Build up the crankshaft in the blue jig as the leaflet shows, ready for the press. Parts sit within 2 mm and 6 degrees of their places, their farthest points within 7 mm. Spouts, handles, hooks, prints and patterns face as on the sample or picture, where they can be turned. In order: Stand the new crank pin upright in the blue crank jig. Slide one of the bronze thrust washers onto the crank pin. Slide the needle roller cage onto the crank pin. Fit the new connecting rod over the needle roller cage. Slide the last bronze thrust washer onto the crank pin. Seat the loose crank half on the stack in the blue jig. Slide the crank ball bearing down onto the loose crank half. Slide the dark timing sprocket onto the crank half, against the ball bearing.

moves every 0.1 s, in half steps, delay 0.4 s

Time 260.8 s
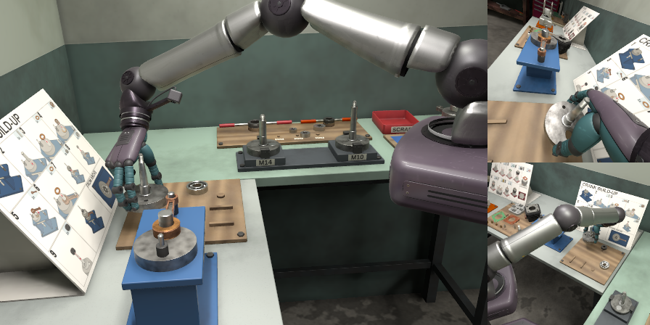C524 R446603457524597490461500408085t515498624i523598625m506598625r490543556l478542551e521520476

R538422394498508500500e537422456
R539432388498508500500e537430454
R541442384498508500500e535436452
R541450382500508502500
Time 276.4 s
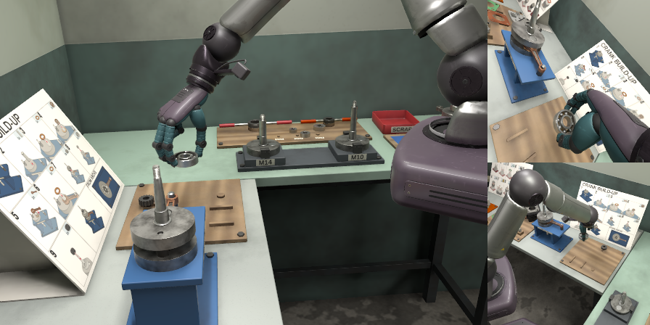C524 R467584458500600501419500441046t516516624i524577625m506577625r490542556l478542551e554475470

R503430376500518500500
R501432374500518502500
R501436374500518502500
R501442374498518502500
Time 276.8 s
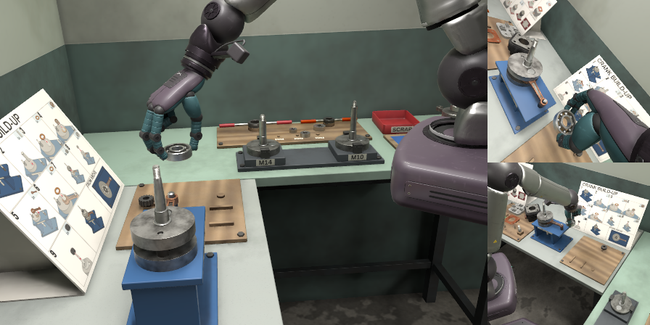C524 R467572437500600501413500450046t515516624i524577625m506577625r490543556l478542550e560467453

R503450378498518500500
R502464392500514500500
R503482412500510500500
R503500442
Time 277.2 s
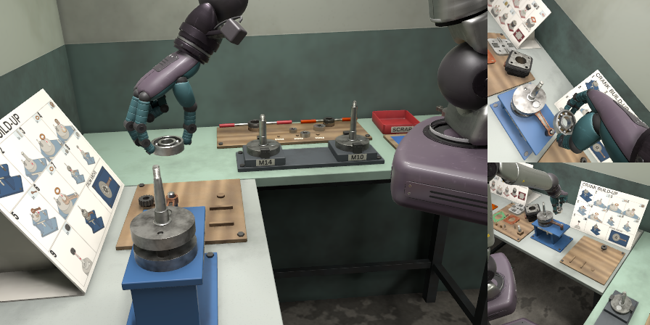C524 R468561415499600501409500459046t515516624i524577625m506577625r490543556l478542550e567463439

R502512470
R502512492
hold
R504500500
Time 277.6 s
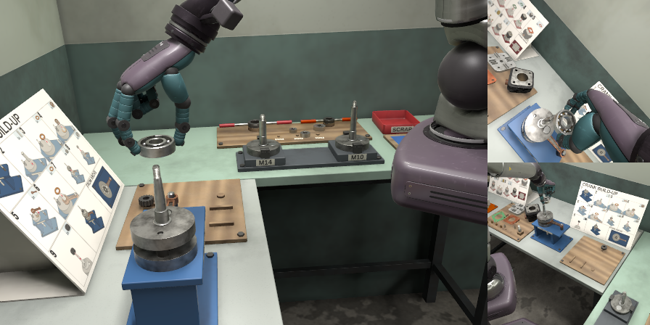C524 R468554396500600501405500467046t516516624i524577625m506577625r490543556l478542550e569463429

hold
hold
R502502502498500500500
R502508502496502500500
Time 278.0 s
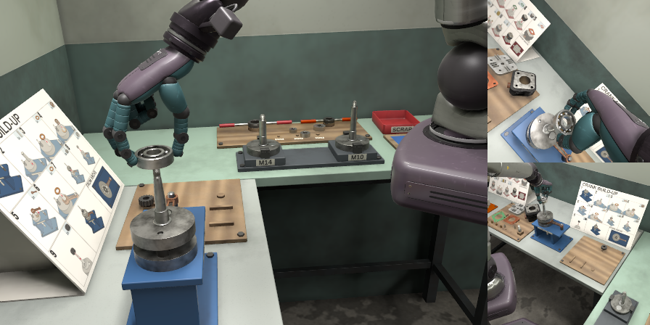C524 R468556392500600501405500468046t515516624i524577625m506577625r490543556l478542550e568463427

R502518504
R502528502
R502542502
R504556500
